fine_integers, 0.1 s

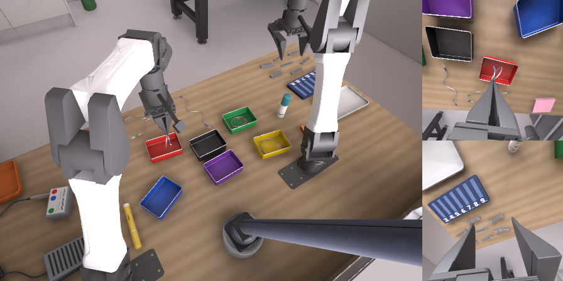R 379 -476 133, -2 -1 -100, 25 97 -1, 75. L 330 35 103, 2 0 -100, 12 99 1, 1. Camera -82 149 646, 48 -31 -82, -53 -85 1
37917,-47594,13334,-3885,-30969,144,7500,32959,3529,10259,1824,31153,85,139

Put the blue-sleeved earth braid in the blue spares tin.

37896,-47583,13331,-3886,-30953,138,7500,30862,5109,11612,959,31214,121,0
